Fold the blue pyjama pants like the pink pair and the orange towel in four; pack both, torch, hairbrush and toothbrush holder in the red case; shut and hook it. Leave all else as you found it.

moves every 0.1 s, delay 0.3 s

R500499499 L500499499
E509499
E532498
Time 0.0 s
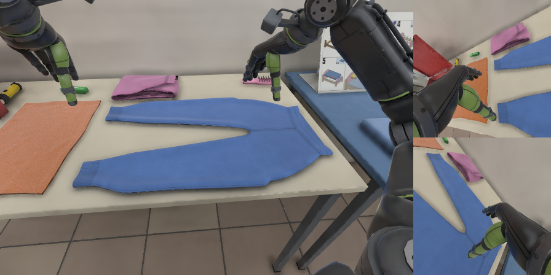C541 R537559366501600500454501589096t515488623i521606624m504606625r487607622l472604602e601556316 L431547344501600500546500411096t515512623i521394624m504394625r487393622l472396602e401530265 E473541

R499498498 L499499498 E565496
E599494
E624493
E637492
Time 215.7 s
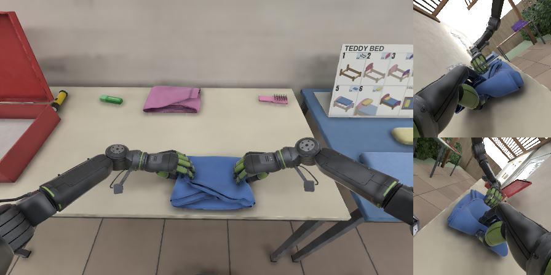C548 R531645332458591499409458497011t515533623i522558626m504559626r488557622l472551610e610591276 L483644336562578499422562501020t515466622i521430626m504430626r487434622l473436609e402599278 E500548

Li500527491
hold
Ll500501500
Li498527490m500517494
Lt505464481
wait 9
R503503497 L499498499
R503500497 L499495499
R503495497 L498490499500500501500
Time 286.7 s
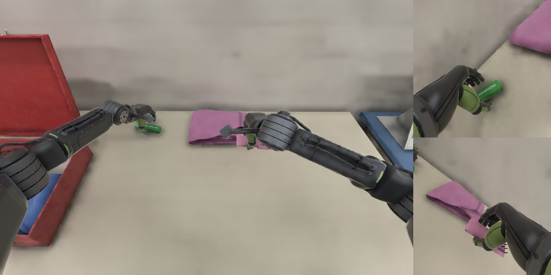C548 R535617354501598517501483598034t515518624i521568626m504568625r488572621l472565609e603586287 L441644397503599514477514404056t515488624i521418625m504418625r488417621l472415609e411580297 E500548

hold
Lt500494500i500505500m500505500r500505500l500506500
L500499498
Li500505500m500505500r500505500l500506500
L500499499t500496500i500505500m500505500r500505500l500506500
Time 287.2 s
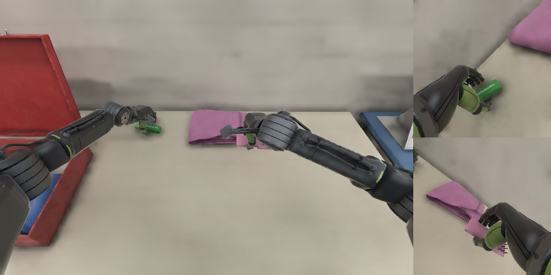C548 R535617354501598517501483598034t515518624i521568626m504568625r488572621l472565609e603586287 L441645397503599514477514404056t515488624i521418625m504418625r488417621l472415609e412581297 E500548

Lt500496500i500505500m500505500r500505500l500506500
Li500505500m500505500r500505500l500506500
Lt500497500i500505500m500505500r500505500l500506500
Lt500496500i500505500m500505500r500504500l500505500
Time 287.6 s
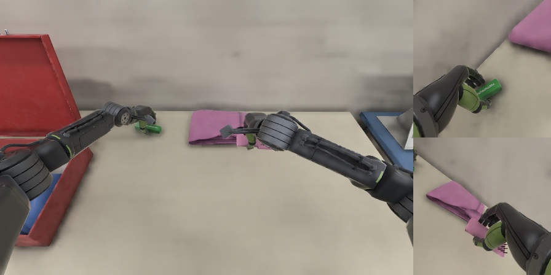C548 R535617354501598517501483598034t515518624i521568626m504568625r488572621l472565609e603586287 L441645397503599514477514404042t515482624i521425625m504425625r488424621l472424609e412581297 E500548

Li500505500m500505500r500504500l500505500
Lt500496500i500505500m500505500r500504500l500505500
Lt500501500i500505500m499500500r500504500l500505500
Lt500495499i500501499m500501499r500506500l500502500
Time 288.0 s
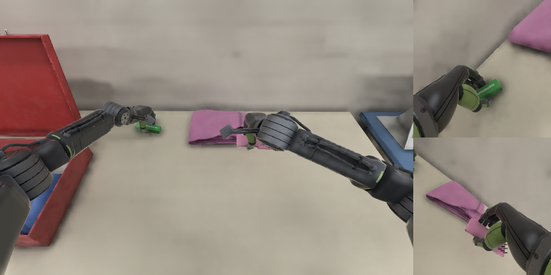C548 R535617354501598517501483598034t515518624i521568626m504568625r488572621l472565609e603586287 L441645397503599514477514404031t515478624i521431625m504431625r488430621l472431609e412581297 E500548

Lt501489498i500503499m500501499r500504500
Lt501483496i500505498m500503499r500501500
Lr500502499
Li500508498m500504499l500501500
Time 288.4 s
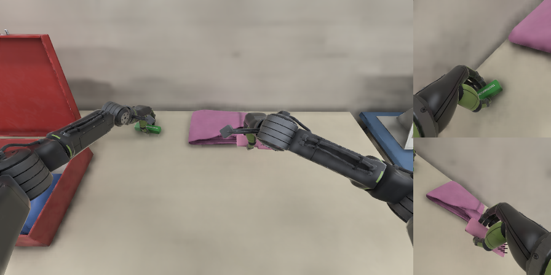C548 R535617354501598517501483598034t515518624i521568626m504568625r488572621l472565609e603586287 L441645397503599514477514404030t515478624i521433625m504433625r487434622l472436609e412581297 E500548

L501500498m500505499
Lt499487497r500502500
L500500498
hold
hold
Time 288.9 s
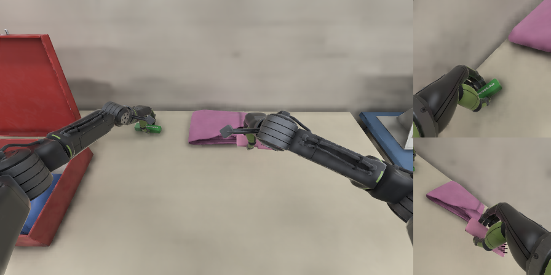C548 R535617354501598517501483598034t515518624i521568626m504568625r488572621l472565609e603586287 L441645397503599514477515404027t516476624i521433625m504433625r487434622l472437609e412581297 E500548

hold
hold
Lr501503499
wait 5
Lt498486497
hold
hold
L500491498
L500482496
L501472494e486486498
L504468489501499499500
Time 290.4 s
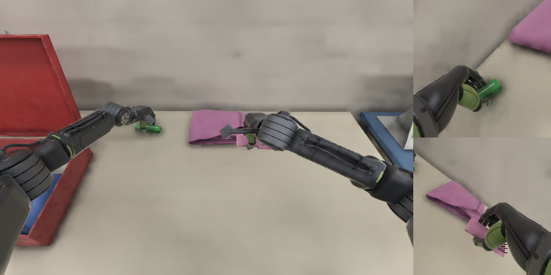C548 R535617354501598517501483598034t515518624i521568626m504568625r488572621l472565609e603586287 L441645397503599514477514404027t516476624i521433625m504434625r488434622l472437609e412581297 E500548

L508468481501497499500
L513471474502496499500
L517474469502496500500
L520479466502495500500
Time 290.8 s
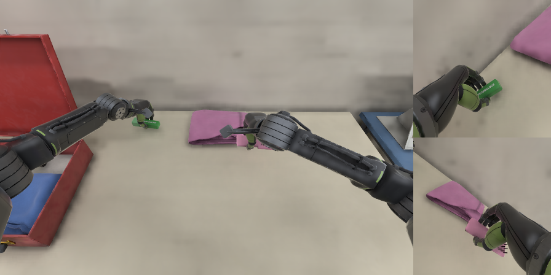C548 R535617354501599517501483599034t515518624i521568626m504568625r488572621l472565609e603586286 L442636395503599515478515404027t515476624i521434625m504434625r488434622l472437609e406576295 E500548

L521482466502495499500
L520486466501496499500
L520488467501496500500e494501494
L519489467502496500500e497502496
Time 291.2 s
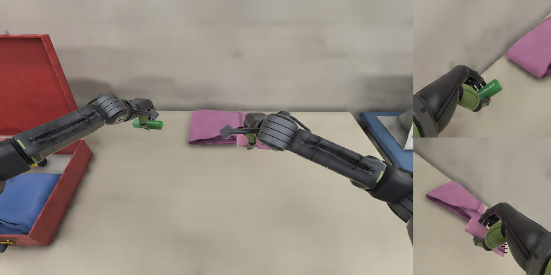C548 R535617354501598517501483598034t515518624i521568626m504568625r488572621l472565609e603586287 L450624381502598519486519403027t515476624i521434625m504434625r488434622l472437609e397575290 E500548

L520491466502496500500e499504497
L520492467501495500500e501505499
L519494469501496500500e504506501
L517496473501497500500e505506502
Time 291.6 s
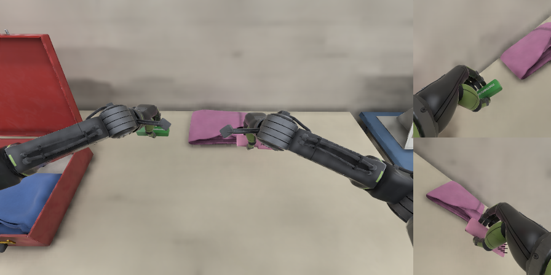C548 R535617354501599517501483599034t515518624i521568626m504568625r488572621l472565609e603586287 L458619367502598522492522403027t515476624i521434625m504434625r488434622l472437609e394576286 E500548

L513498479501498500500
L510499485500498500500
L505499491
Li499506499
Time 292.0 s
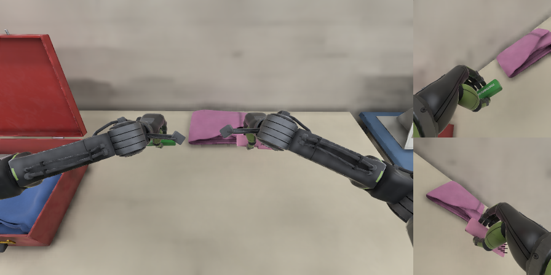C548 R535617354501598517501483598034t515518624i521568626m504568625r488572621l472565609e603586287 L466617355500597524498524403027t515476624i521434625m504434625r488434622l472437609e395578286 E500548

hold
hold
hold
hold
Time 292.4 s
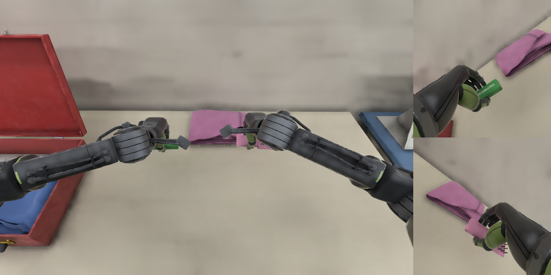C548 R535617354501599517501483598034t515518624i521568626m504568625r488572621l472565609e603586287 L467617352500597524499524403028t515476624i521433625m504434625r488434622l472437609e396579287 E500548

B500503500
B499509500
B498515500
B497521500
B496527500
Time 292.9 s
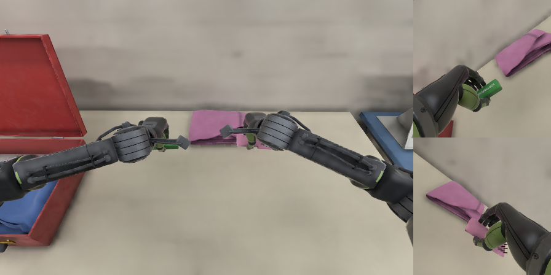C548 R535617354500598517501483598034t515518624i521568626m504568625r488572621l472565609e602586287 L467617352500597524499524403027t515476624i520433625m504434625r488434622l472437609e395579287 E500548

B496533500
B496537500
B495542500
B494547499
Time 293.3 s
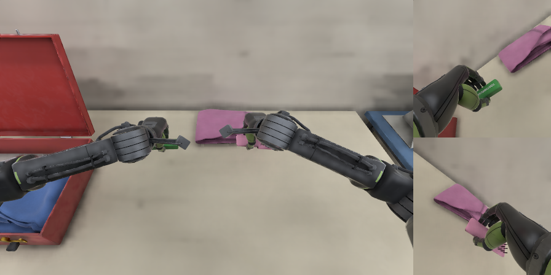C548 R534617354500599517501483599034t515518624i521568626m504568625r488572621l472565609e602586287 L467617352500597524499524403027t515476624i520433625m504434625r488434622l472437609e395579286 E500548

B493552499
L498499499501500499500 B493555500
L498499499 B492558500
B492562500
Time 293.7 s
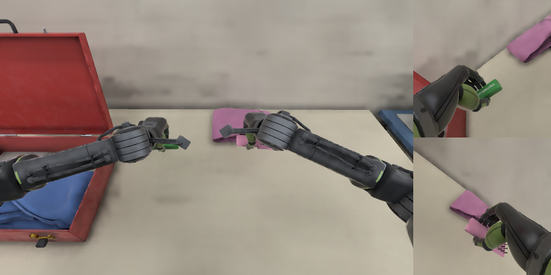C548 R534617354500599517501483599034t515518624i521568626m504568625r488572621l472565609e602586287 L467617352500597524499524403027t515476624i520433625m504434625r488434622l472437609e395579286 E500548

Rt498524494m501492497r500497499l499500500 B492564500
B492566500
B491567499
B491568499
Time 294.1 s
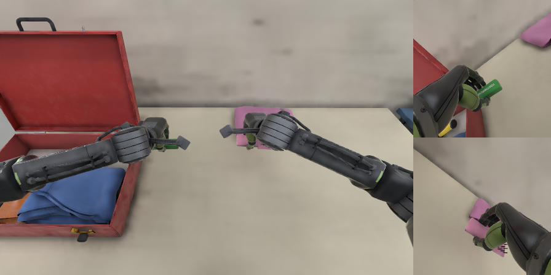C548 R535617354500598517501483598034t515518624i521568626m504568625r488572621l472565609e602586287 L467617352501597524499524403027t515476624i520433625m504434625r488434622l472437609e395579286 E500548

B491568500
B492568500
Rt500524494l501499500 B492567500
B492566500
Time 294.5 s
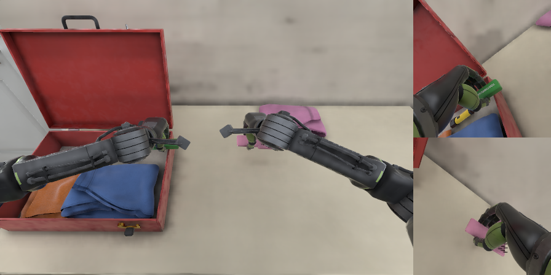C548 R535617354501599517501483599034t514518624i521567625m505567625r488572621l471565609e603586287 L467617352501597524499524403027t515476624i520433625m504434625r488434622l472437609e396579286 E500548

B491564500
B492562499
B492559499
B493555500
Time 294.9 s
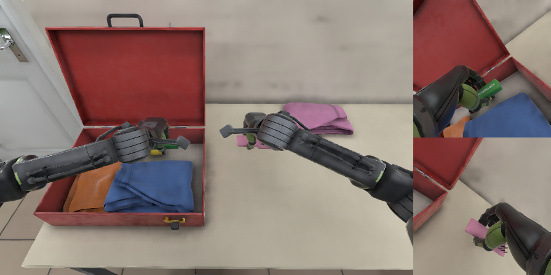C548 R535617354501599517501483599034t515518624i521567625m505567625r488572621l472565609e603586287 L468617352501597524499524403027t515476624i520433625m504434625r488434622l472437609e396579286 E500548

B493551500
B494547500
B495542500
B496537500
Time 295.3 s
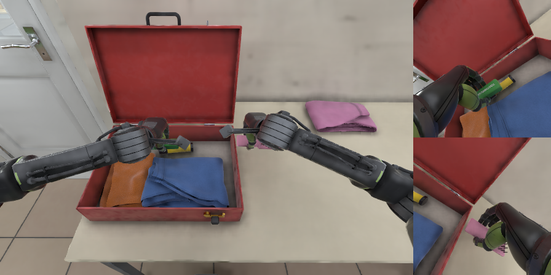C548 R535617354501598517501483598034t515518624i521567625m505567625r488572621l472565609e603586287 L468617352501597524499524403027t515476624i520433625m504434625r488434622l472437609e396579286 E500548

B496532500
B496526500
Rt501524495 B497521500
B498515500
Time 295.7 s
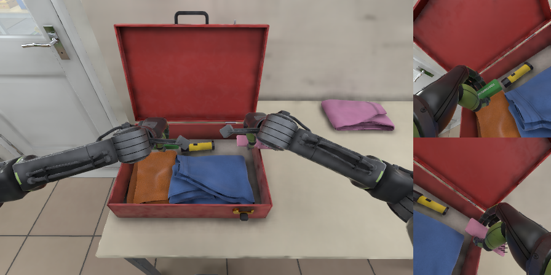C548 R535617354501598517501483598034t515518624i521567625m505567625r488572621l472565609e604586287 L468617353501597524499524403027t515476624i520433625m504434625r488434622l472437609e397580286 E500548

B499509500
hold
hold
hold
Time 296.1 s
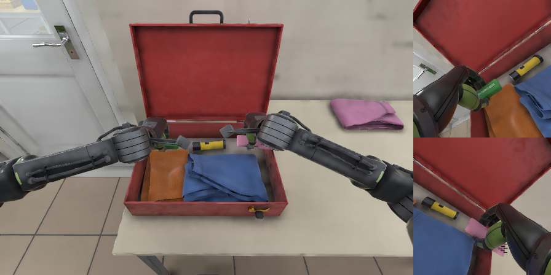C548 R535617354501598517501483598034t515518624i521567625m505567625r488572621l472565609e603586287 L468617352501597524499524403027t515476624i520433625m504434625r488434622l472437609e396580287 E500548

hold
Lt498486497m501505498r500503499
hold
hold
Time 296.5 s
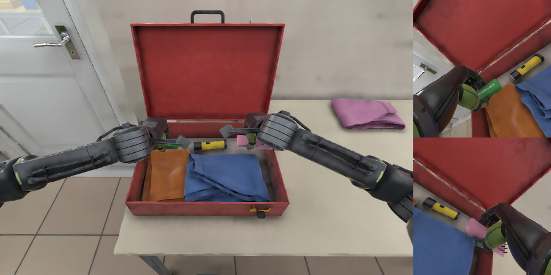C548 R535617354501599517501483599034t515518624i521567625m505567625r488572621l472565609e603586287 L468617352501597524499524403027t515476624i520433625m504434625r488434622l472437609e396580286 E500548

hold
R499499505 L501499506
R497500511499500500500 L502500515
R495501517 L502503523499500500500
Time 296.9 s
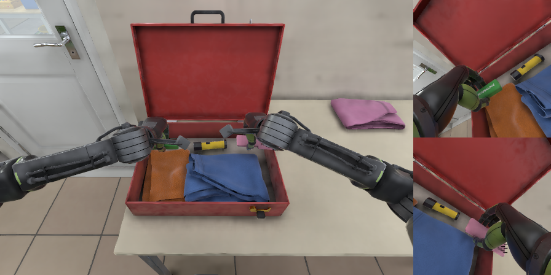C548 R535617354501598517501483598034t515518624i521567625m505567625r488572621l472565609e603586287 L468617352501597524499524403028t515477624i520434625m504434625r487434622l472437609e396579286 E500548

R495503521499500500500 L502506526
R496505521498500501500 L502507525499499500500
R496507517 L502509522
R497508514499499500500 L503513518500500500500
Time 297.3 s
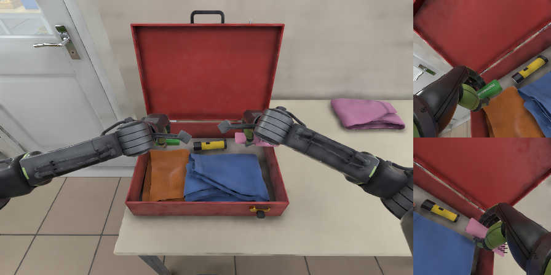C548 R534617357501599516501484599034t515518624i521567625m505567625r488572621l472565609e600586289 L468618357501597524499524403028t515477624i520434625m505434625r487434622l472437609e398580289 E500548

R498511511 L502517515499500501500
R499512508499500500500t501525494 L501519511e510504505
R500513506 L501519508500500500500
R500510503 L500516505
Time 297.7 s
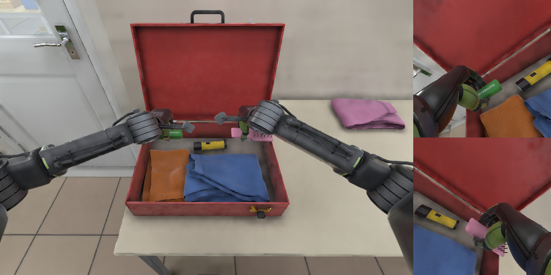C548 R532621367500599513500487599034t515518624i521567625m505567625r488572621l472565609e595586292 L469623368501598522500522402028t515477624i520434625m505434625r487434622l472437609e403581291 E500548

R499508501 L501512502
Rm500493498l500498500 L501506500500500500500
hold
hold
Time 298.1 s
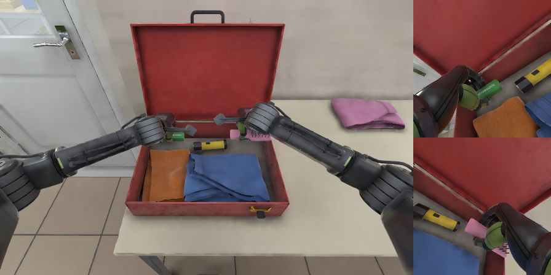C548 R532626370500599512500488599034t516518624i521567625m505567625r488572621l472565609e593588292 L469631372500598521500521402028t515477624i520434625m505434625r487434622l472437609e407584293 E500548

hold
hold
hold
R501500499
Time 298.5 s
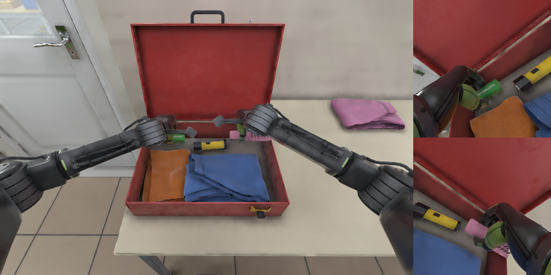C548 R531628370500599512500488599034t516518624i521567625m504567625r488572621l472564609e593589292 L469634373500598521500521402028t515477624i520434625m505434625r487434622l472437609e407585293 E500548

hold
Lt500485497m500504499
hold
hold
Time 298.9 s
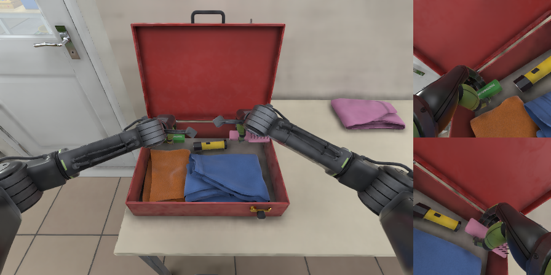C548 R531628370500599512500488599034t516518624i521567625m504567625r488572621l472564609e593589292 L469634373500598521500521402028t515477624i520434625m505434625r487434622l472437609e407585293 E500548

hold
hold
R501502499 L500500499
R502506499 L500501499
R504510499 L500504500
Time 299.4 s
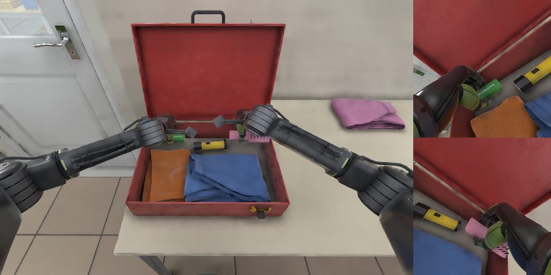C548 R531628370500599512500488599034t516518624i521567625m504567625r488572621l472564609e593589292 L469633373500598521500521402027t515476625i520434625m504434625r487434622l472437609e407585293 E500548

R505513499t499525494m500494498l501499500 L500505500
R505516499e500503498 L500506499
R504516499 L501507499
R503515500 L501507500
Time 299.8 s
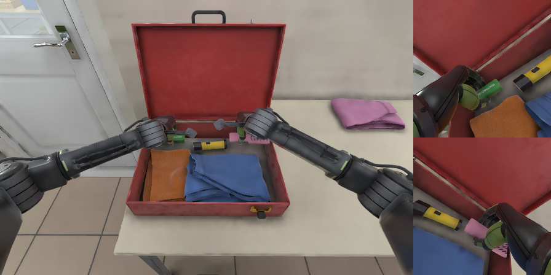C548 R532631370500599512500488599034t516518624i521567625m504567625r488572621l472564609e593590292 L469635373500598521500521402027t515476625i520434625m504434625r487434622l472437609e408585292 E500548

R503516499 L501507500
R502514499 L501507499
R502512499 L500507499499500499500
R502509500 L500504499
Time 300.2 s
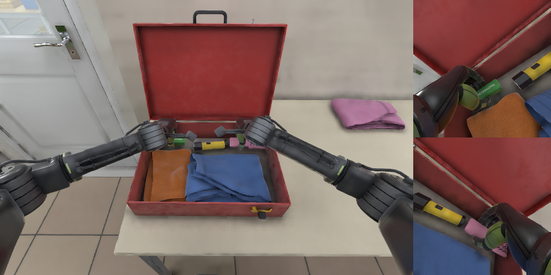C548 R532638370500599512500488599034t516518624i521567625m504567625r488572621l473564610e593592290 L469638374500598521500521402027t515476625i520434625m504434625r487434622l472437609e408587292 E500548

R501506499 L500502499500500500500
R501503499
L501500499
hold
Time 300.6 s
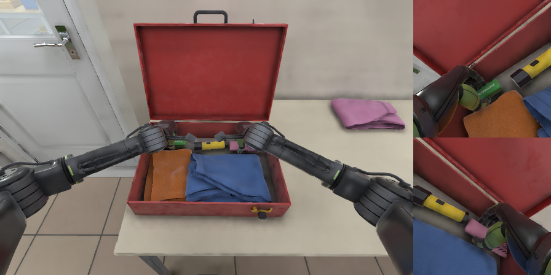C548 R533643370500599512500488599034t516518624i521567625m504567625r488572621l473564610e592594289 L469641374501598520500520402027t515476625i520434625m504434625r487434622l472437609e409588292 E500548

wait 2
R500500499 L500500499
R500501499 L500501499
R500502499 L500502499
R500502499 L500502499
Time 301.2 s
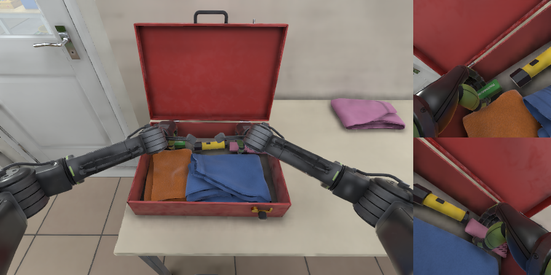C548 R533644370500599512500488599034t516518624i521567625m504567625r488572621l473564610e592594289 L469642374500598520500520402027t515476625i520434625m504434625r487434622l472437609e409588292 E500548

R500502499t498525494l501498499 L500502499t501483496i500509498m500505499r500502499l501502500
R500502499t501526494i500485496m500493498r500498500l500498499 L500502499
R500502499 L500502499
R500499499 L500498499
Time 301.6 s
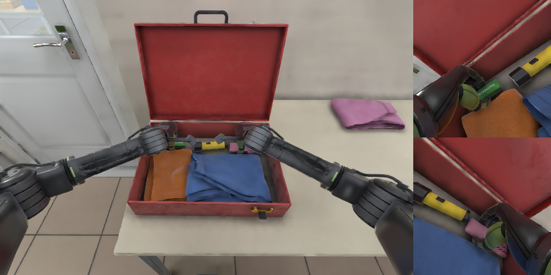C548 R533646370500599512500488599034t516518624i521567625m504567625r488572621l473564610e591595289 L469643374500598520500520402027t515476625i520434625m504434625r487434622l472437609e409589291 E500548

hold
hold
hold
hold
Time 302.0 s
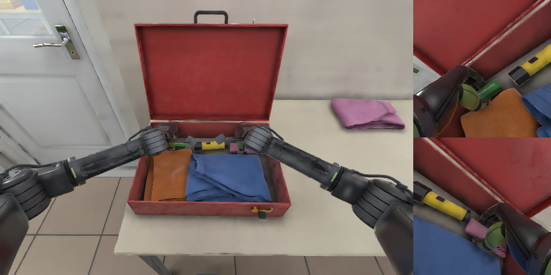C548 R533646370500599512500488599034t516518624i521567626m504567625r488572621l472563609e591595289 L469644374500598520500520402027t516476625i521434626m504434626r487434621l473439609e410589292 E500548

hold
Ri499486496l500499500 Lr500501500
Rt500519497i499492498m500497499r500499500l500504501 L500499500t500489498i500504499m500502499r500498500l499496501
Rt499507499i500502499m500505500r500503500l499508501 Lt500498499i500497499m500496499r500494500l499489501
Rt499500500i500509500m500509500r500505500l500513500 Lt499504500i500493500m500492500r500493500l499486500
Rt499498500i500509500m500509500r500505500l501511499 Lt499505500i500493500m500492500r500493500l501490499
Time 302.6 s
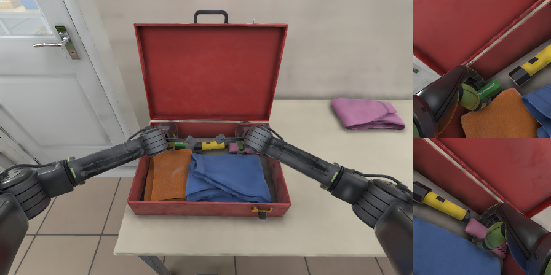C548 R533646370500599512500488599034t516518624i521567626m504567625r488572621l472563609e591595289 L469643374500598520500520402027t516476625i521434626m504434626r487434621l473439609e409589291 E500548

Ri500507500m501507500l501508499 Lt499505500i500495500m500493500r500496500l501494499
Rt499497500i500502500m501506500 Lt500502500m500494500
Rt499497500
Rm500504500
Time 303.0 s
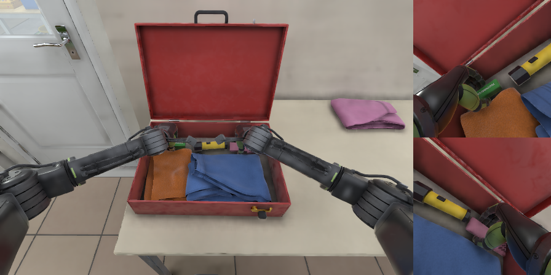C548 R533646370500599512500488599041t516519624i521575626m504574625r488577622l472576609e591595289 L469644374500598520500520402036t515479624i521427625m504429625r487427622l472425609e410589291 E500548

Ri500499500r500499500
Rm500502500 Li500501500
hold
Rm500501500 Lm500499500
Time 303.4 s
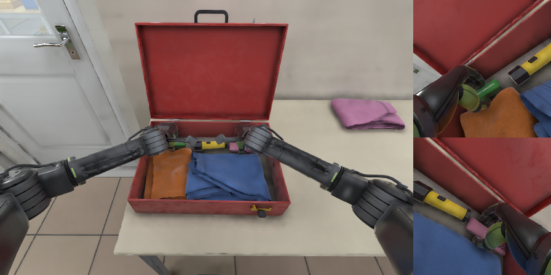C548 R533646370500599512500488599046t515517624i521577626m504579625r488578622l473579609e591595289 L469644374500598521500521402041t515481624i521425625m504424625r487425622l473423609e410589291 E500548

Rm499500500
Lm499500500
Rm500499500 Lm500501500
Rt500498500 Lm500501500
Rm500499500 Lm500501500
R500497499m500499500 L500497498m500501500
R500491498 L500492498m500501500
R500482498500500500500t500501500 L500484498
R499474498 L500477497
R498469497 L500472495501500500500
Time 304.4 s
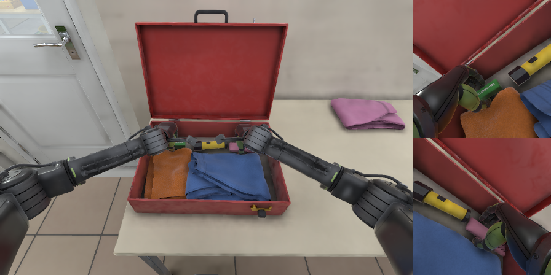C548 R533646370500599512500488599047t515515624i521577626m504578625r488577622l473579609e591595289 L469643374500598520500520402040t515481624i521426625m504425625r487425622l473423609e409589291 E500548

R497467495501500500500 L498471493501502501500
R495467494503500500500t500501500 L495472491501503500500
R493469492504500500500 L492474489501503500500
R492469492504500500500e501490506 L489475488501504500500e482485494
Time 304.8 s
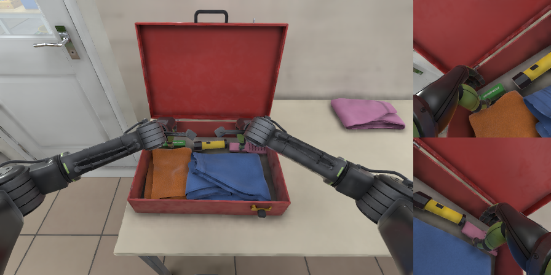C548 R532636369500599512500488599046t515516624i521577626m504577625r488577622l473579609e593592290 L469635373500598521500521402040t515481624i521426625m504425625r487425622l473423609e407586292 E500548

R492472492503500500500 L488478488502504500500
R492477492502500500500 L488482488501503500500
R494484493502500500500 L491486490
R496488495 L494490493500501500500
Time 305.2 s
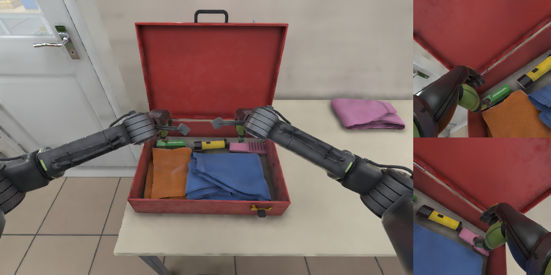C548 R530622367500598518500482598045t515517624i521577626m504577625r488577622l473579609e594589292 L466623369501597523495523403040t515481624i521426625m504425625r487425622l473423609e400581290 E500548

L498496496
hold
L501499499
R500499499
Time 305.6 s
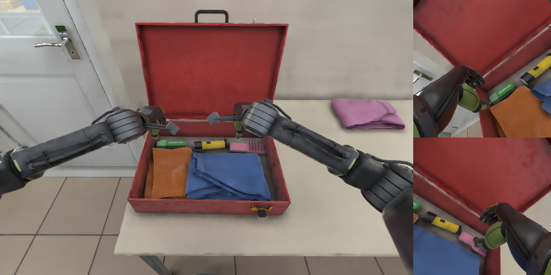C548 R527615365500598520500480598045t515517624i521577626m504577625r488577622l473579609e594587293 L462617365502597524492524403040t515481624i521426625m504425625r487425622l473423609e395577286 E500548

hold
Rt500502500i500498500m500498500r500499500l500499500
R498492499501500500500t500504500m500499500 L495498496
R494484499502500500500t500501500i500499500m500499500 L489496492501501500500
R489472499504500500500 L481493487
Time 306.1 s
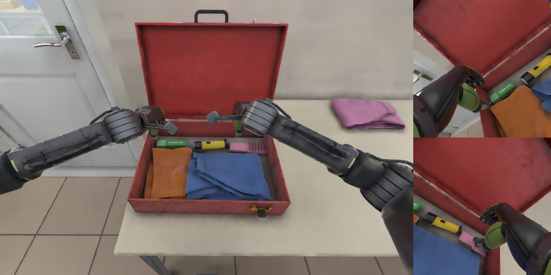C548 R527615365500598520500480598045t515517624i521577626m504577625r488577622l473579609e593587293 L462617365502597524492524403040t515481624i521426625m504425625r487425622l473423609e395577286 E500548

R486463500505500500500 L473492483501502500500
R484458501506500500500e487484515 L469492480
R484458502506500500500e486482515 L469493479500502500500
R485458503506500500500e485483514 L470493479500502500500
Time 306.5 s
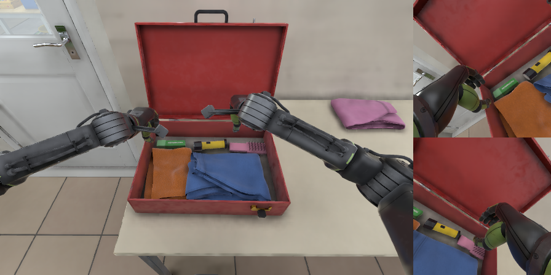C548 R523606365500597524500476597042t515518624i521575626m504576625r488576622l473578609e591585295 L456615361502597525491525404040t515481624i521426625m504425625r487425622l473423609e390576282 E500548

R486459504506500500500e484482514 L470494480501502499500
R486460505506500500500 L469496479
R487459505506500500500 L469497478501502500500
R488459507506500500500 L469498477
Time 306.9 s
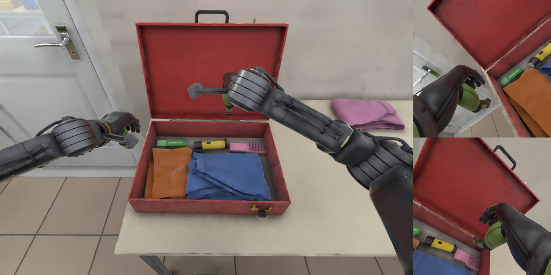C548 R517588367500594533500467594042t515518624i521575626m504576625r488576622l473578609e586578302 L442613352503597526488526404040t515481624i521426625m504425625r487425622l473423609e379570269 E500548

R488460510505500500500 L469499477501501500500
R488460513505500500500 L469499477502501500500
R488460514506500500500e484476508 L469500477502502499500
R490463515505500500500e484475507 L471500478
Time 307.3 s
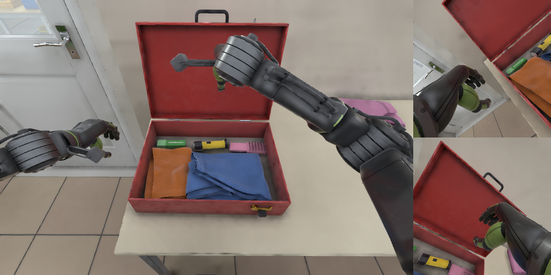C548 R510571371500591541500459591042t515518624i521575626m504576625r488576622l473578609e579570307 L428612343504596527486528405040t515481624i521426625m504425625r487425622l473423609e372562253 E500548

R491468514505500501500 L474499480501501500500
R493475512504500501500 L481499484
R496481508503500500500 L486499488501500500500
R499489504 L493499493
